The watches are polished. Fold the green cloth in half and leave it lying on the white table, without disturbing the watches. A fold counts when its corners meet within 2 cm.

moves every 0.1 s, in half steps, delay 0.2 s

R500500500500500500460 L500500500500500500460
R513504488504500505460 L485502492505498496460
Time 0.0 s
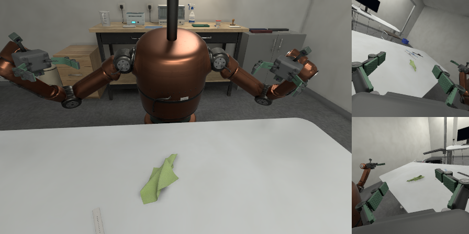C533 R399552402585507448448498414138e349619485 L579559401437507423425472560138e631622506

R534510467508498512460 L460508479512496490460
R557518441513498523460 L430514463519494482460
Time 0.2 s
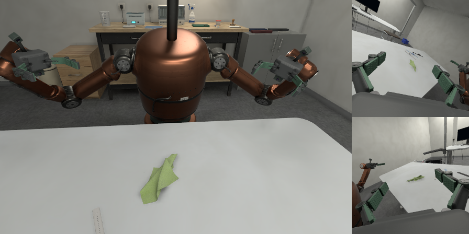C533 R399552401585507448448498414136e349619485 L579559401437507423425472559135e631622506

R576528420516498531460 L405522449528494477460
R589536408519498536460 L390528442532492474460
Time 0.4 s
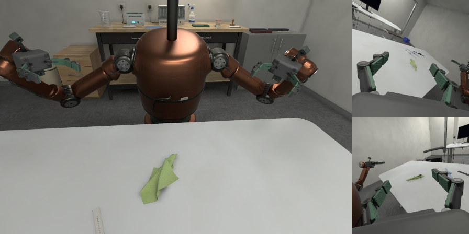C533 R402553399585511449449498414121e348617484 L576560399438511423423472558120e633620505

R596540402520498540460 L383534438535492471460
R587540409519498536460 L395532442531492472460e536288414
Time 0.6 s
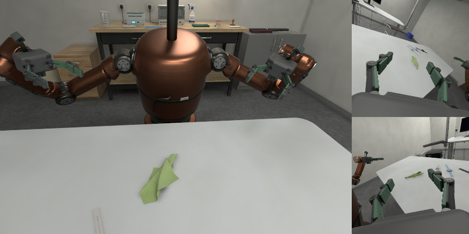C533 R408555392584521451450498413102e346611481 L568561395440521423421472554102e638610502

R571534426516500531460 L417528454526492475460e515302426
R555530441513500523460 L439524464519492482460
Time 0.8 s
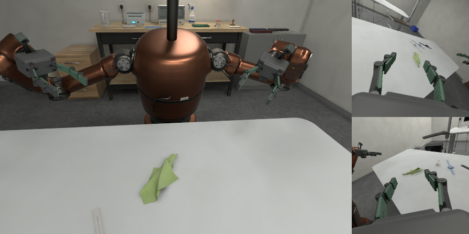C533 R416558384582533453451498413084e343602475 L558564390443533425418474551084e643595496

R547524450510500520460 L449520470516494485460e489406428
R548524452510500518460 L451520469517494487460e476462401
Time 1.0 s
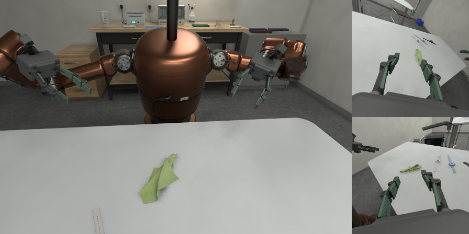C533 R421561378579541455452497412066e341592469 L551566386447542426415476547066e645578489

R553528446510500520463 L443522465519494486463e459508364
R556532443511500522500 L434524462520494483500e440530338
